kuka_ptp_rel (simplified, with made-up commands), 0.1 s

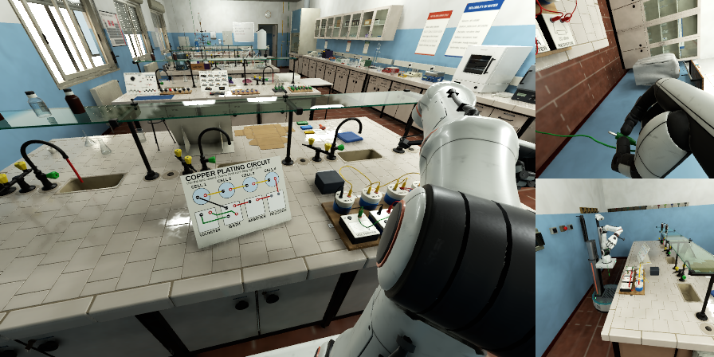R joints 43 -1 94 -80 91 4, 269 -472 1266, -62 -15 -77, 19 -98 3, 0, tips 25 51 155, 26 76 157, 9 64 90, -14 61 80, -32 60 73. Torso joints 516. Base. Camera 27 140 1599, 80 -15 -58, -18 -98 0

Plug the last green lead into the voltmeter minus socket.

GRIP(0.4)
SET_base({forward -0.4, left 25.2, turn_left 0.07})
